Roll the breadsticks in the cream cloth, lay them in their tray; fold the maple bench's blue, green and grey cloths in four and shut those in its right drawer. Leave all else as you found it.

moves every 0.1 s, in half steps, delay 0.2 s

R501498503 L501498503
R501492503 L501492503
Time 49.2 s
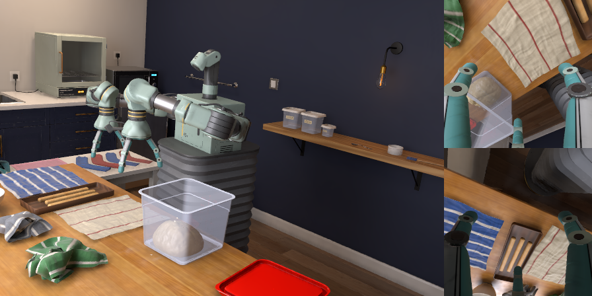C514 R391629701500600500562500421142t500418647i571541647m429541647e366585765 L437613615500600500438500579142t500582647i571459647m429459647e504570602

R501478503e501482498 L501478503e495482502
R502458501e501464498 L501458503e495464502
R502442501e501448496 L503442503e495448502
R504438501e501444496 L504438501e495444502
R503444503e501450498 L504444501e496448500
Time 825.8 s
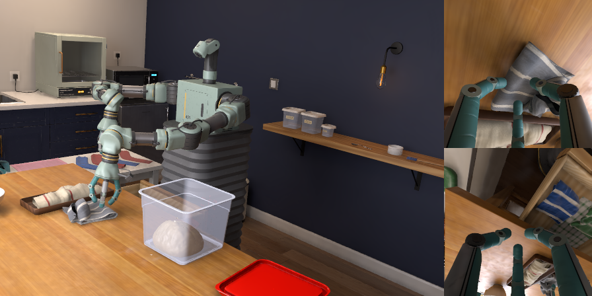C514 R380642742489599487571499429026t500478647i519511646m482510646e359584814 L405660636488599489517491402046t500532647i527485647m473484646e476599672

hold
hold
hold
hold
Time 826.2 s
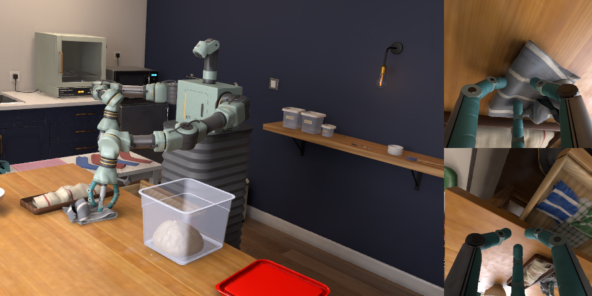C514 R380642742489599487571499429026t500478647i519511646m482510646e359584814 L404663636488599490516492402046t500532647i527485647m473484646e474600674

hold
hold
L507496505
hold
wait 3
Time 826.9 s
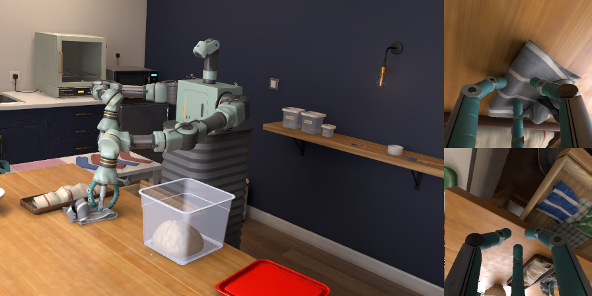C514 R380642742489599487571499429026t500478647i519511646m482510646e359584814 L404663636488599490517492402046t500532647i527485647m473484646e475600673

L503500503
L503502503i499500500
Lt500496499i494503498m505503499
L507498505499500502500t500497500i498501500m502502500
Lt500496499i496503499m504503499
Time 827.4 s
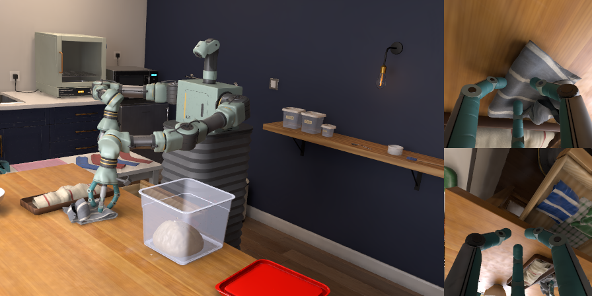C514 R380642742489599487571499429026t500478647i519511646m482510646e359584814 L404663636488599490517492402046t500531647i526485647m473484646e474600674

Lt500498501i499501501m501501501
L507498503t500498499i497502499m503501499
L507498503t500494498i492504497m508504497
Lt500499500i498501500m502501500
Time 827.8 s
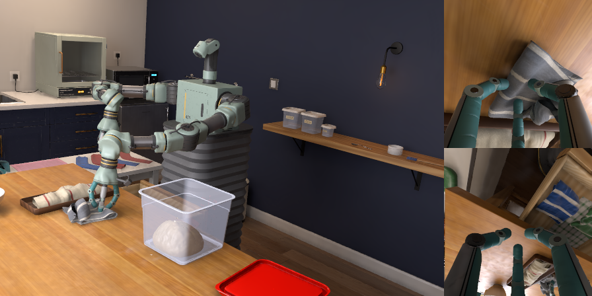C514 R380642742489599487571499429026t500478647i519511646m482510646e359584814 L404663636488599490517492402037t500527646i523487646m477487646e476601673

L507496505499500502500t500496500i495503499m505503499
L507496505t500502501i503499501m497499501
L507496505t500496499i495503499m505503499
L507496505t500491497i489506496m511506496
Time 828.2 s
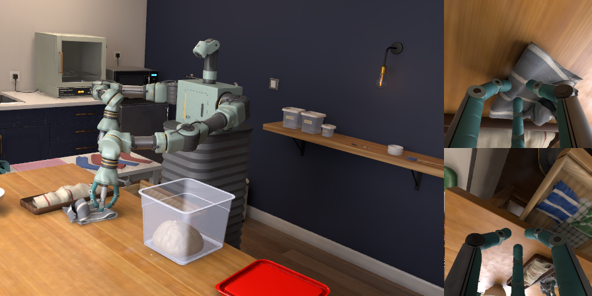C514 R380642742489599487571499429026t500478647i519511646m482510646e359584814 L404663636487599490517492402027t500523646i518490645m482489645e477601672

L507496505t500488495i486508493m514508493
L507496505497500501500t500490496i488507494m512507494
Lt500494498
L507496505m506503498
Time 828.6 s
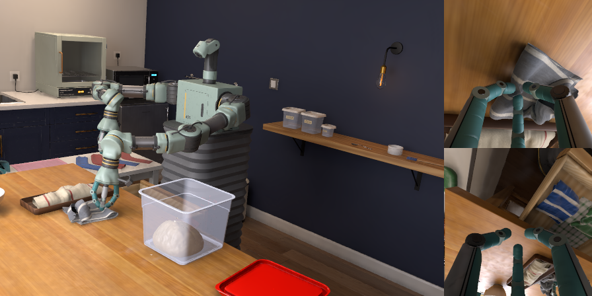C514 R380642742489599487571499429026t500478647i519511646m482510646e359584814 L405663636487599489517492402007t500514642i509496641m491495641e478601671

L507496503499500502500t500495499i493503497m507503497
L507496503m507504497
L505496504499500504500i492503497
L505496504t500494498m508505496
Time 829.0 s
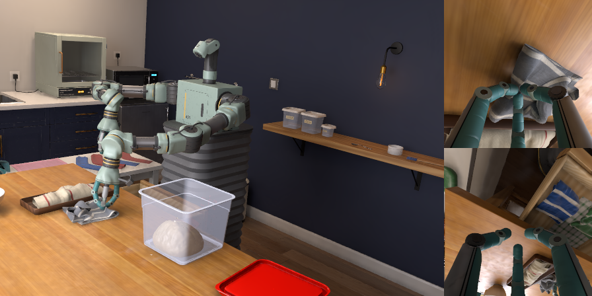C514 R380642742489599487571499429026t500478647i519511646m482510646e359584814 L405663637486598488517491402005t500513643i508497642m492495642e479602671

L505496504i491504496
L507496505t500493497m509505495
L507496505499500502500i491504495
Lt500493497m510506495
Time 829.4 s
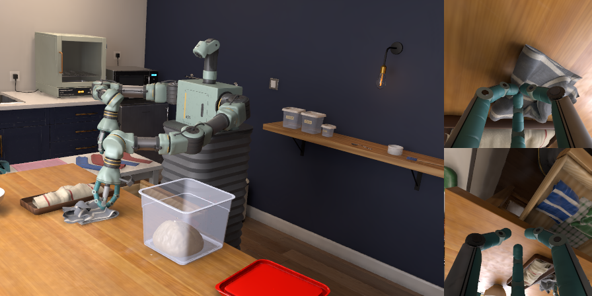C514 R380642742489599487571499429026t500478647i519511646m482510646e359584814 L405663637485598488517490402005t500513644i508497643m491495643e481602670

hold
L506496502499500502500i490504495
Lt500492496i490505494
Lm510506494
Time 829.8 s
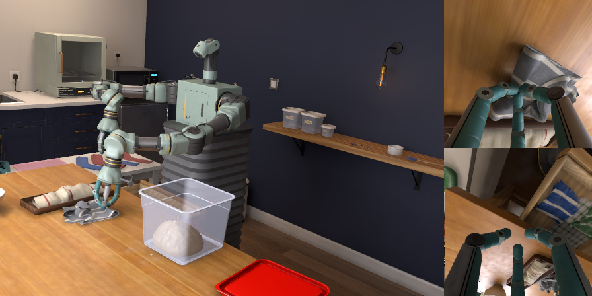C514 R380642742489599487571499429026t500478647i519511646m482510646e359584814 L406663637484598487517490402004t500512644i508497643m492495643e482602669

hold
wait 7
L504488501498500499500
L504480501
L502468501496500500500
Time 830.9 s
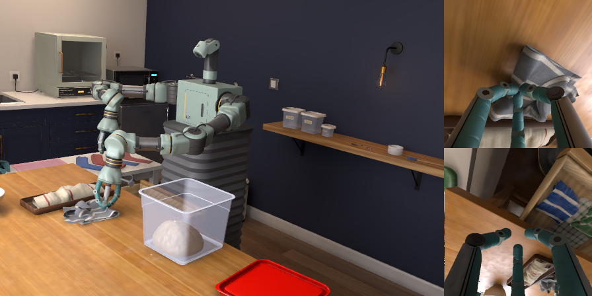C514 R380642742489599487571499429026t500478647i519511646m482510646e359584814 L406663637484598487517490402004t500512644i508497643m492495643e483603669

L503460499
L503454499496500500500
L503450499
L503446497497500501500
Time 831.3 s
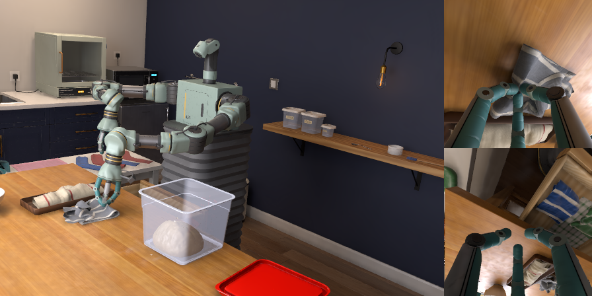C514 R380642742489599487571499429026t500478647i519511646m482510646e359584814 L406658637484598485517488402004t500512644i508497643m492495643e483600668

L501442496497498503500e496466494
L500438494496498505500
L498440495496498505500
L498444495496498505500
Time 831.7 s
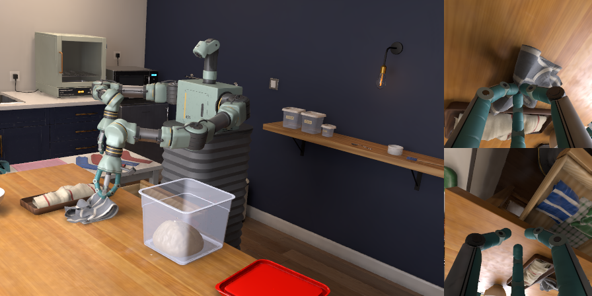C514 R380642742489599487571499429026t500478647i519511646m482510646e359584814 L406650636484597483517486402004t500512644i508497643m492495643e484595666

L498452495496498505500
L501468498
Li489505494
hold
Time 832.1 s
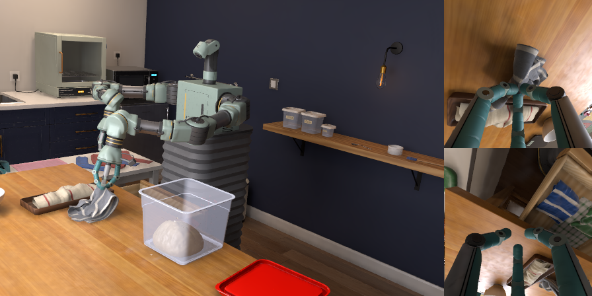C514 R380642742489599487571499429026t500478647i519511646m482510646e359584814 L405642635481596481519484403004t500512644i508497643m492495643e484591666

hold
hold
hold
hold
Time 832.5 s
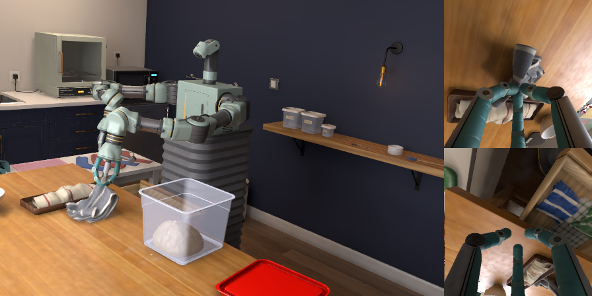C514 R380642742489599487571499429026t500478647i519511646m482510646e359584814 L405641635481596481519484403004t500512644i508497644m492495643e484591666

L502498501
hold
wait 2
L504484501
L506470500499498502500
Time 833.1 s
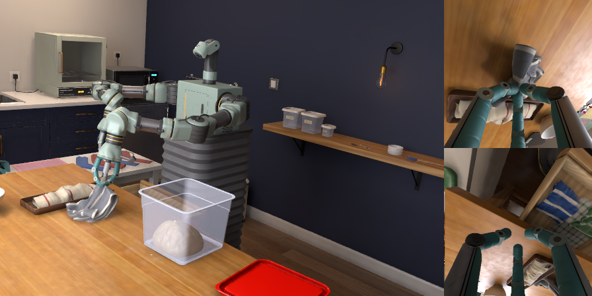C514 R380642742489599487571499429026t500478647i519511646m482510646e359584814 L405641635481596481519484403004t500512644i508497644m492495643e484591666

L508452501
L513442501499498504500
L513434501
L514432501499498502500
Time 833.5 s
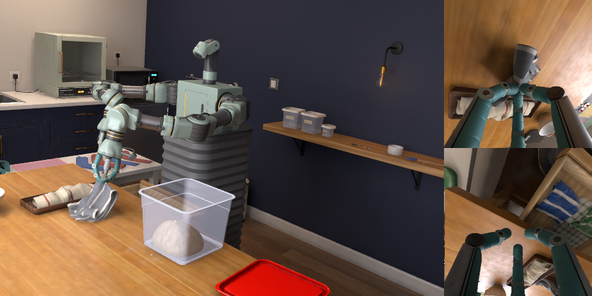C514 R380642742489599487571499429026t500478647i519511646m482510646e359584814 L405635634480596480520484403004t500512644i508497644m492495643e485588665

L514434503
L516436504500498500500
L519436506501498498500
L521436506503498499500
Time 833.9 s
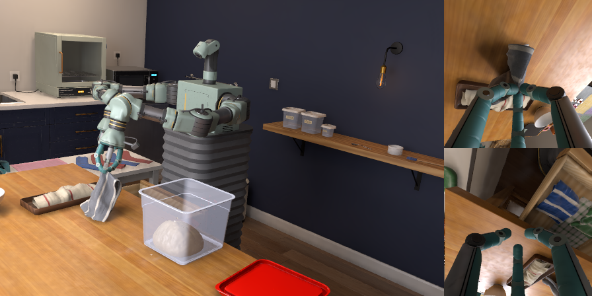C514 R380642742489599487571499429026t500478647i519511646m482510646e359584814 L407625635480596479521484404004t500512644i508497644m492495643e487582664

L522438509503498497500
L522442509503498497500
L520450508
L517460507
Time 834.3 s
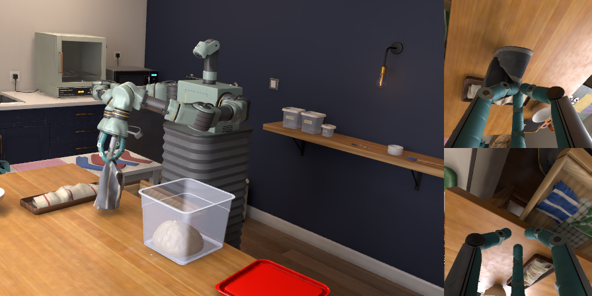C514 R380642742489599487571499429026t500478647i519511646m482510646e359584814 L410616636481596481522485404004t500512644i508497644m492495643e488577663

L511474504503500499500
hold
hold
hold
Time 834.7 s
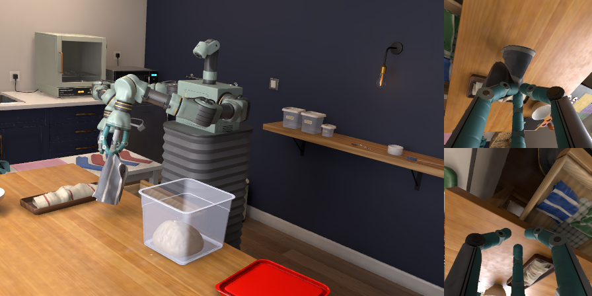C514 R380642742489599487571499429026t500478647i519511646m482510646e359584814 L412611636482597482522486404004t500512644i508497644m492495643e489573663

hold
hold
hold
hold
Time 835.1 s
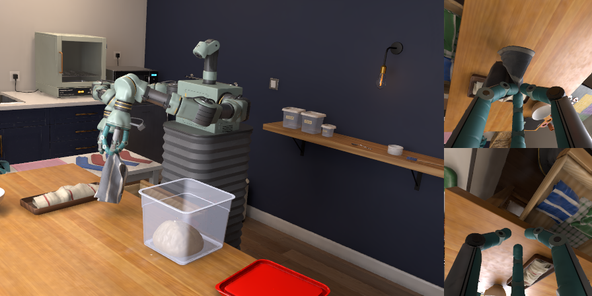C514 R380642742489599487571499429026t500478647i519511646m482510646e359584814 L412611636482597482522486403004t500512644i508497644m492495643e489573663

hold
hold
hold
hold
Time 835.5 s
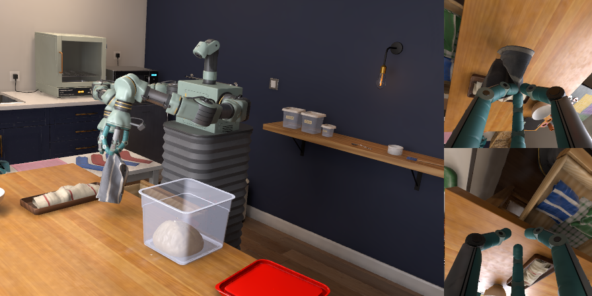C514 R380642742489599487571499429026t500478647i519511646m482510646e359584814 L412611636482597482522486403004t500512644i508497644m492495643e489573663

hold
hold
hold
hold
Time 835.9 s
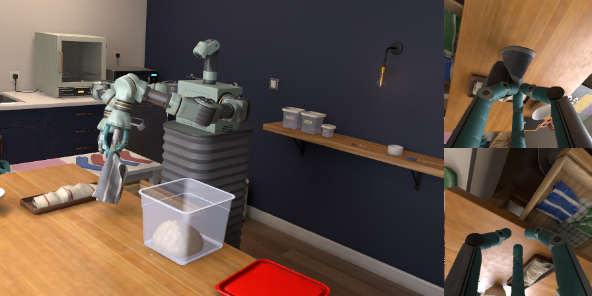C514 R380642742489599487571499429026t500478647i519511646m482510646e359584814 L412611636482597482522486403004t500512644i508497644m492495643e489573663

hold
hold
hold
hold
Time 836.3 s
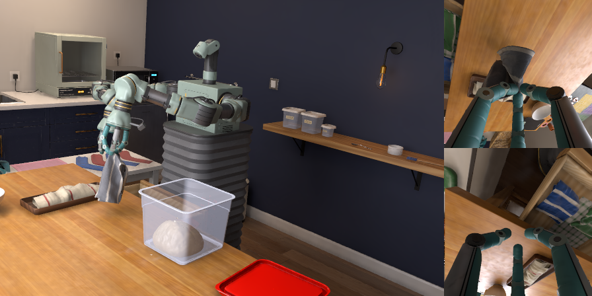C514 R380642742489599487571499429026t500478647i519511646m482510646e359584814 L412611636482597482522486403004t500512644i508497644m492495643e489573663

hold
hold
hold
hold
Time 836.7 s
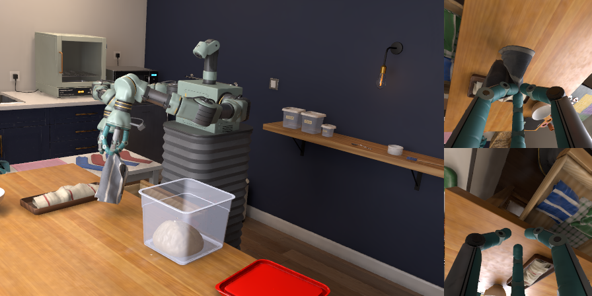C514 R380642742489599487571499429026t500478647i519511646m482510646e359584814 L412611636482597482522486403004t500512644i508497644m492495643e489573663

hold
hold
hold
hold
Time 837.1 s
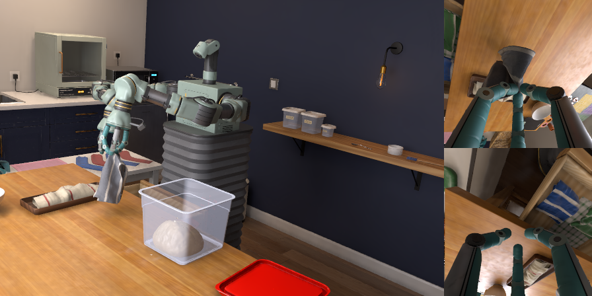C514 R380642742489599487571499429026t500478647i519511646m482510646e359584814 L412611636482597482522486403004t500512644i508497644m492495643e489573663

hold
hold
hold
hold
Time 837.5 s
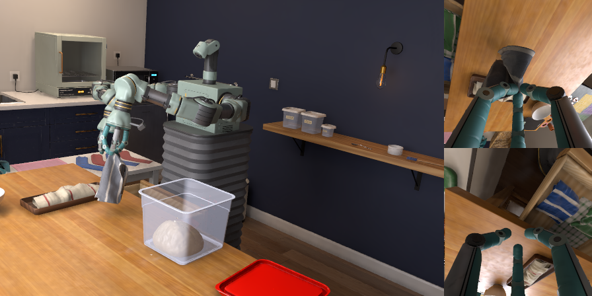C514 R380642742489599487571499429026t500478647i519511646m482510646e359584814 L412611636482597482522486403004t500512644i508497644m492495643e489573663

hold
R497494514 L512496513500496500500
R491492529 L519496527502492501500
R485488548 L529494542504486501500
R480486561501500498500 L536494551504484501500
